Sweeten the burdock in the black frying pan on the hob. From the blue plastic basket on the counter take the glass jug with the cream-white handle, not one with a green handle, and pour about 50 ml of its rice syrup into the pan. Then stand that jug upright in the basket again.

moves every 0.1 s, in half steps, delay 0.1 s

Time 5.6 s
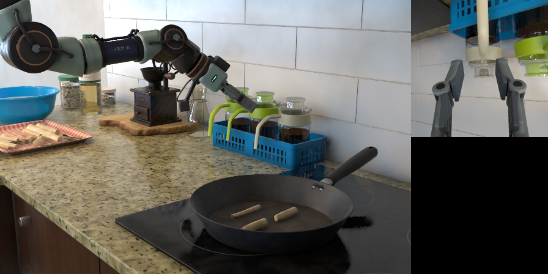C514 R526562572577561516480500598036e416520523

R551546517
R546540512
R540532508
R529524506
R521516505
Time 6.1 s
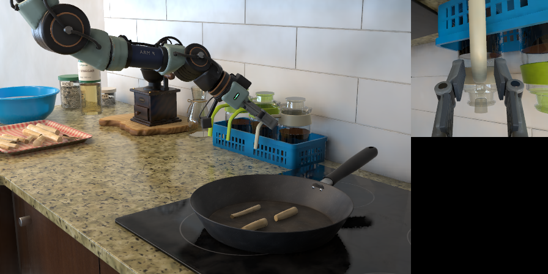C514 R538571575578561516480500598036e430512530

R512512502
R510510503
hold
hold
R500500500
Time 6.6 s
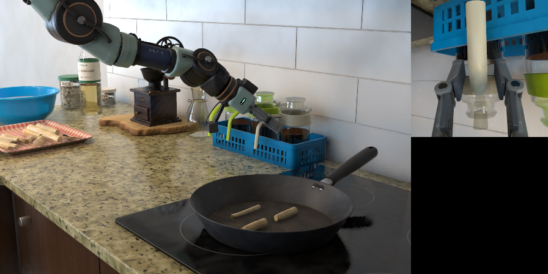C514 R540573576577561516480500598036e433509532

hold
R500500500500500500464
hold
hold
hold
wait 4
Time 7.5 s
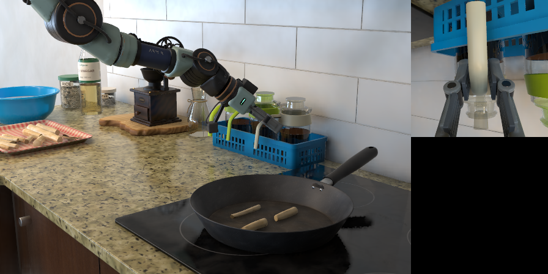C514 R540573576577561516480500598009e433509532

hold
hold
R502498500
R502488500
R502470500
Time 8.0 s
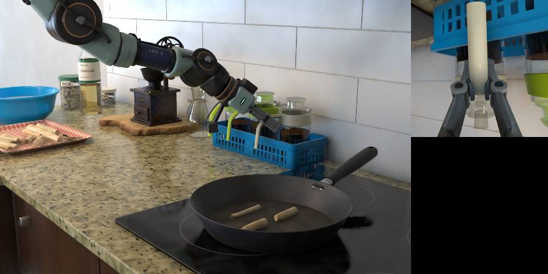C514 R540573576577562516480500598008e433509531

R502436502
R502410502
R500394500
R500398500
R502420500
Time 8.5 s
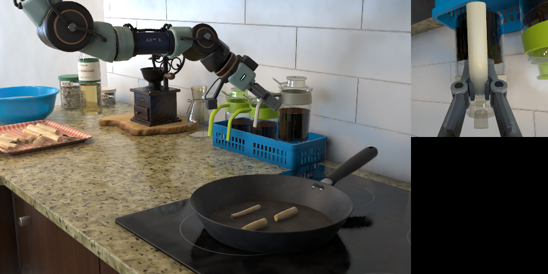C514 R539555575576563516480500598008e428513529

R502450500
R502474500
hold
hold
R494494489
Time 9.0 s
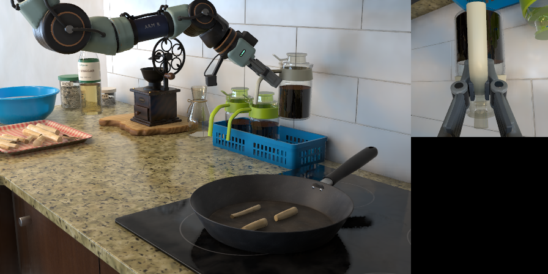C514 R539546575577562516480500598008e428513529

R488494473501500496500
R475496449
R466496428
R455498409
R452498402
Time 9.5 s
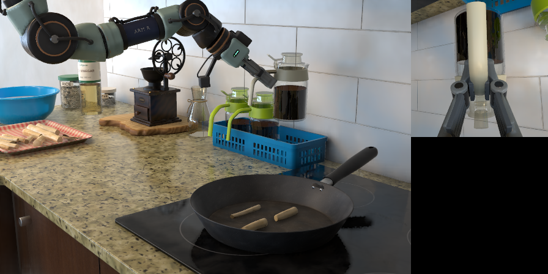C514 R533546563577562516480500598008e418520520

R449498398
R451498398
R451498400
R449500398
R449502400
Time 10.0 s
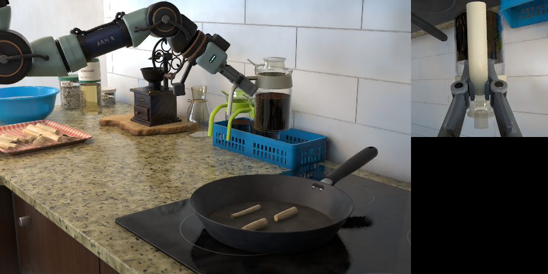C514 R519545537577562517479499598008e400526508

R449502396
R451504398
R453502398498502500500
R456496393495502511500
R464490392495502521500
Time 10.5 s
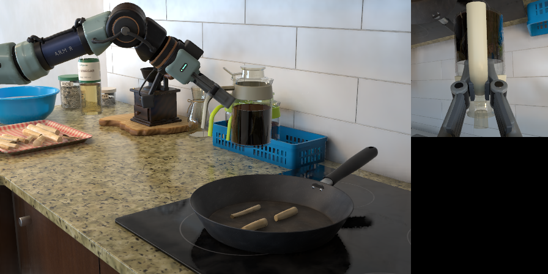C514 R506546510576563516479500598008e387527505

R477488394494502529500
R484490399493500533500
R491492408491500534500
R497498420491502534500
R503502433491502536500
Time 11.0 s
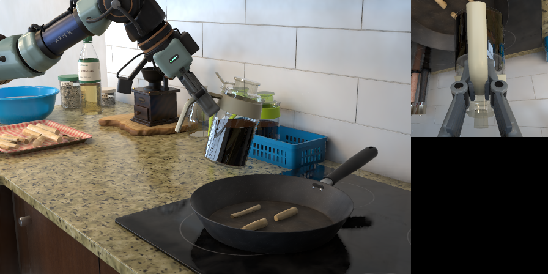C514 R500545484553584511479500598008e404525499

R510504444493500535500
R516508453493500535500
R521514463493500535500
R527518476493500535500
R532522483491500536500
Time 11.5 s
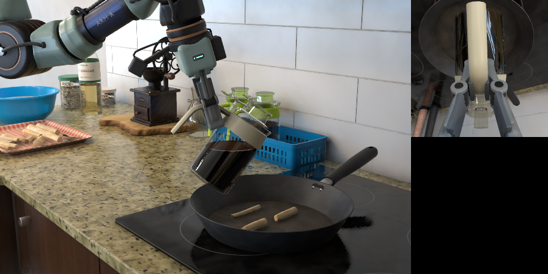C514 R503548471521598505480500598008e426517492

R537516493491500536500
R537508503492500531500
R535500505495500525500
R527500506497500521500
R525500505497500519500
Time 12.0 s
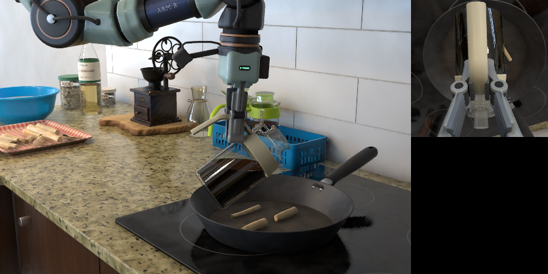C514 R512553470491600498480500598008e445503490

R523500505495500519500
R521500503496500515500
R515498504497500510500
hold
R504496501500500502500
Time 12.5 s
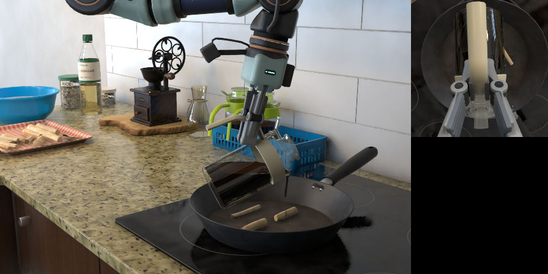C514 R517554471477597495480500598008e456492490

hold
hold
hold
hold
hold
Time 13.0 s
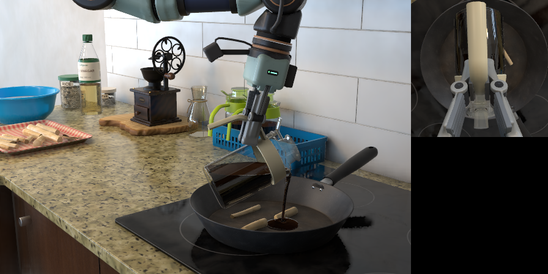C514 R517554471477597495480500598008e456491490

R502494498
hold
hold
hold
hold
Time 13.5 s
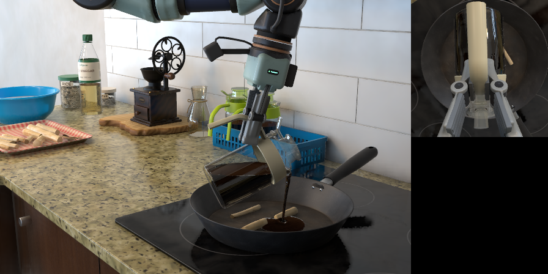C514 R517554471477597495480500598008e456491490

hold
hold
hold
hold
hold
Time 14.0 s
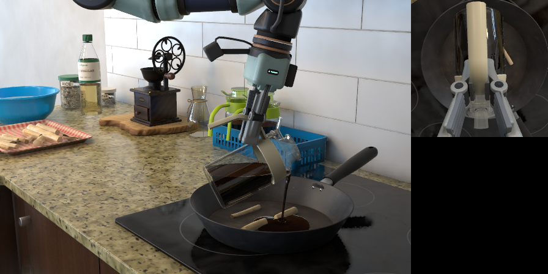C514 R517554471477597495480500598008e456491490

hold
hold
hold
hold
hold
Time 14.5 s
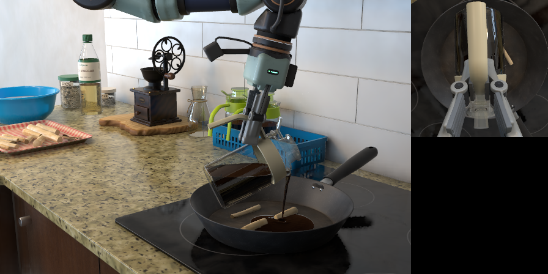C514 R517553471477597495480500598008e456491490

hold
hold
hold
hold
hold
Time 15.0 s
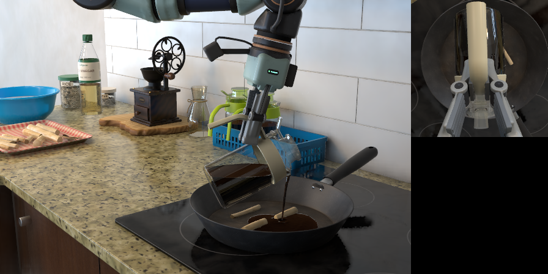C514 R517553471477597495480500598008e456491490

hold
hold
hold
hold
hold
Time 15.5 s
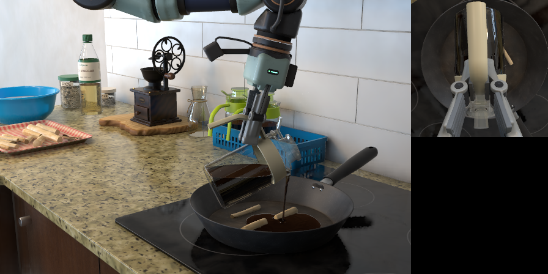C514 R517553471477597495480500598008e456491490

hold
R498496500499500496500
R492494497501500492500
R479494495504500483500
R471490492507500475500
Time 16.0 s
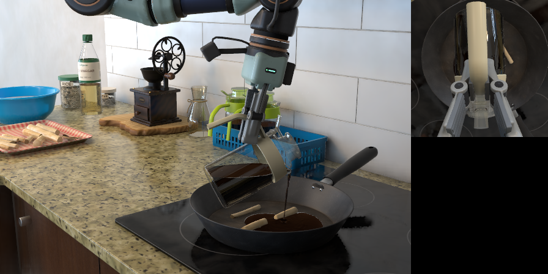C514 R516553471482598496479500598008e450498490

R461492493506500471500
R461490493507500467500
R462480499507500465500
R466466505507500465500
R472462518507500467500
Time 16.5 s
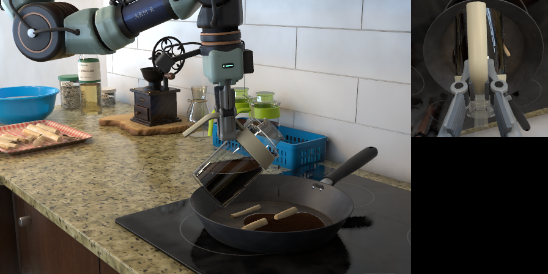C514 R506549470513599503480500598008e427516491

R478468527507500467500
R486474540507500465500
R491480550507500463500
R497484561507500465500
R502488570509500464500
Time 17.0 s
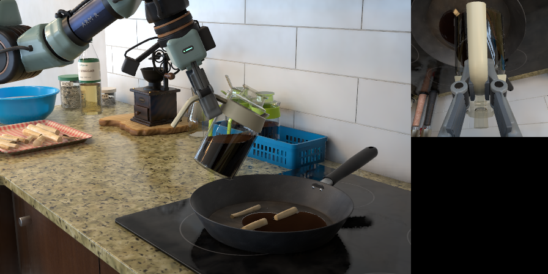C514 R501543480545589509480501598008e407524498

R508494584509500462500
R515498593509500462500
R520502600507500467500
R527504605508498469500
R535502604507498475500
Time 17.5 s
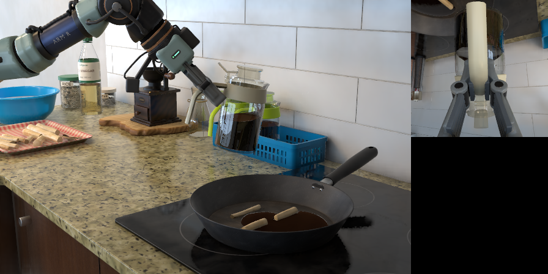C514 R505542503571569514481501598008e390527505

R541498601504498483500
R547494602
R551494602
R552494598
R551494600
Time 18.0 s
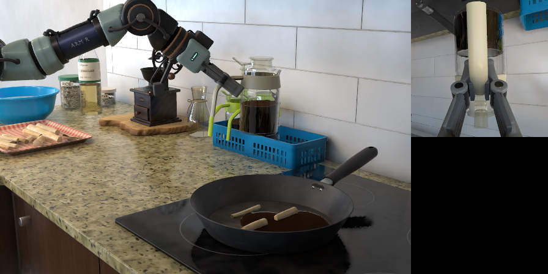C514 R516543530577562515480501598008e400526508

R551496600
R553498600
R553502602
R551506600
R550514598
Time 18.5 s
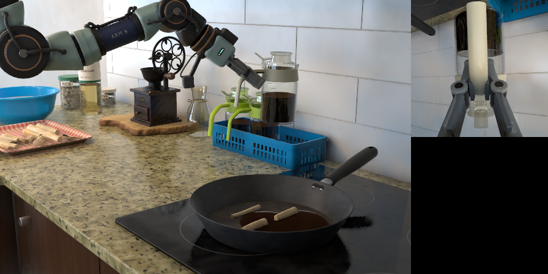C514 R529544556577562515480500598008e417520519

R548522592
R539540577
R529556559
R514564530502500498500
R506566511
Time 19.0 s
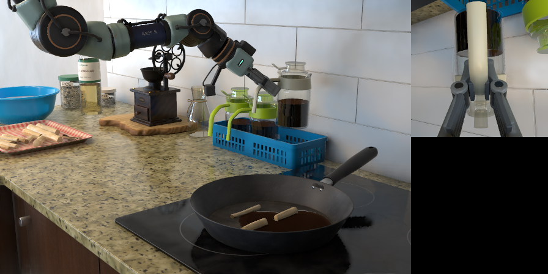C514 R539555576577561516480500598008e428513529

R500568502
R500560500
R502546500500500498500
R502530500
R502518502
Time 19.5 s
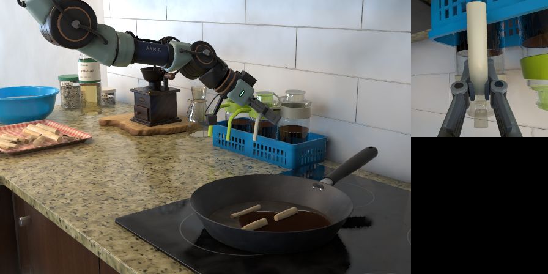C514 R539571576578561516480499598008e432510531

R500514502
hold
hold
R500500500
hold
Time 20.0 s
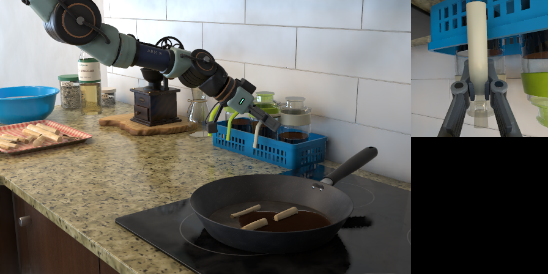C514 R540573577578560516480500598008e433509532

hold
R500502500500500500532
hold
hold
hold
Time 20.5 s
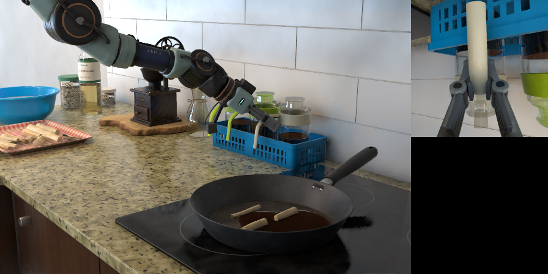C514 R539573577579560516480500598020e433509532

hold
hold
hold
R494494499
R481486497
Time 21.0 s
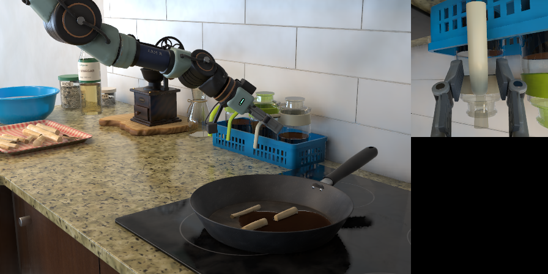C514 R539573577578560516480500598040e432510532

R462474491
R448460489
R435450485
R427444484
R425444484
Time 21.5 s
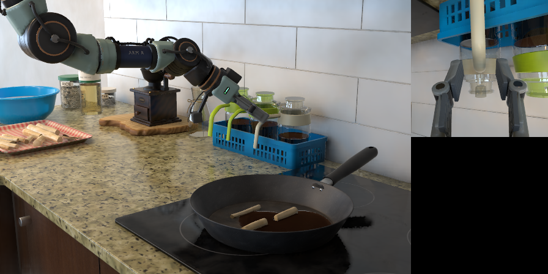C514 R527563574578560516480500598040e415520523

R437450487500500498500
R458464492
R473478494
R490488497
hold
